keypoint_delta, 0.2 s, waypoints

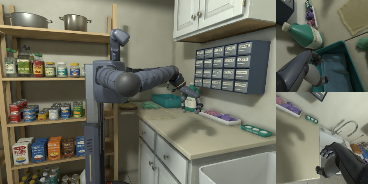R 274 203 802, 0 100 0, 99 0 -12, 40, tips 15 19 124, 21 74 125, 4 75 125, -13 75 122, -28 77 109. L 350 204 1696, -8 92 37, -62 -34 70, 50, tips 15 -14 124, 21 -80 125, 4 -80 125, -13 -80 122, -27 -82 109. Base. Camera 1286, 0 13 99, 100 -1 0

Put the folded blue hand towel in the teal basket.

R500500500t500500500l500500500 L504499518488504490505502493t500501500i500500500m500500500r500500500l500500500 B500500500
